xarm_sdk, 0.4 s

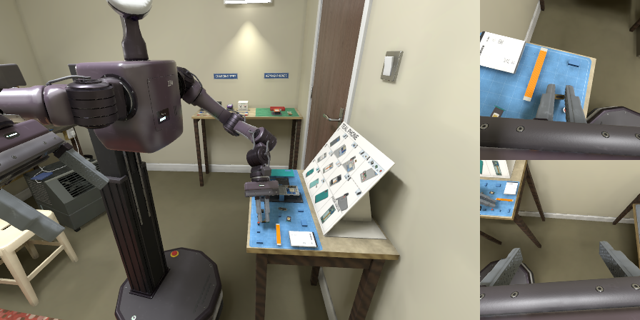R 272 -484 352, 61 18 -77, 32 -95 3, 110. L 481 -83 42, 20 -57 -80, -95 -32 0, 13. Base. Camera 559 -687 535, -23 88 -42, 97 24 -2
right.set_servo_cartesian([272.5, -484.0, 352.4, 177.8, -39.8, 20.2])
right.set_gripper_position(850)
left.set_servo_cartesian([480.8, -83.1, 41.7, -179.9, -37.0, -71.2])
left.set_gripper_position(104)
base.move(0.0, 0.0, 0.0)

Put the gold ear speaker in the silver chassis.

right.set_servo_cartesian([272.4, -484.1, 352.3, 177.7, -39.8, 20.2])
left.set_servo_cartesian([500.6, -40.7, 52.2, -180.0, -36.9, -54.6])
left.set_gripper_position(93)
base.move(0.0, 0.1, 0.0)
